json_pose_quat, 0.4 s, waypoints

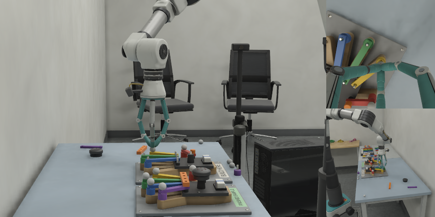R 393 -424 83, 1 0 -100, -64 -77 0, 0, tips 0 -4 198, 6 3 198, -5 3 199. Base. Camera 1353 867 458, -60 -78 -16, -79 61 0
{"arm": {"position": [0.393, -0.424, 0.083], "rotation": [0.000, -0.940, 0.341, -0.003], "gripper": 0.000, "thumb": [0.000, -0.004, 0.198], "index": [0.006, 0.003, 0.198], "middle": [-0.005, 0.003, 0.199]}, "base": [0.000, 0.000, 0.000]}

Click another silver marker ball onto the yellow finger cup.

{"arm": {"position": [0.389, -0.428, 0.099], "rotation": [0.000, -0.939, 0.344, 0.001], "gripper": 0.009, "thumb": [0.000, -0.010, 0.199], "index": [0.010, 0.005, 0.200], "middle": [-0.009, 0.005, 0.199]}}
